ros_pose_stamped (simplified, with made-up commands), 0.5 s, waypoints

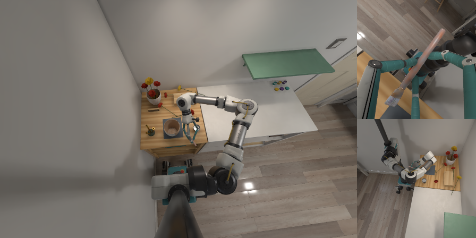R 289 -128 1008, -67 -18 -72, -29 96 3, 35, tips 0 -4 198, 26 16 199, -34 16 200. Base. Camera 71 -13 1853, 42 -3 -91, -8 -100 0
pose: {position: {x: 0.2891, y: -0.1284, z: 1.0081}, orientation: {x: 0.140, y: -0.916, z: 0.043, w: 0.374}}
gripper: {position: 0.0349}
thumb: {thumb_x: 0.0000, thumb_y: -0.0039, thumb_z: 0.1975}
index: {index_x: 0.0255, index_y: 0.0162, index_z: 0.1991}
middle: {middle_x: -0.0336, middle_y: 0.0162, middle_z: 0.2001}
base: {forward: 0.0000, left: 0.0000, turn_left: 0.000}

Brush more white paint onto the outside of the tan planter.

pose: {position: {x: 0.2616, y: -0.0657, z: 1.0188}, orientation: {x: 0.233, y: -0.923, z: 0.085, w: 0.295}}
gripper: {position: 0.0373}
thumb: {thumb_x: 0.0000, thumb_y: 0.0144, thumb_z: 0.1894}
index: {index_x: 0.0242, index_y: 0.0002, index_z: 0.1967}
middle: {middle_x: -0.0360, middle_y: 0.0059, middle_z: 0.1991}
base: {forward: -0.0001, left: -0.0001, turn_left: 0.000}
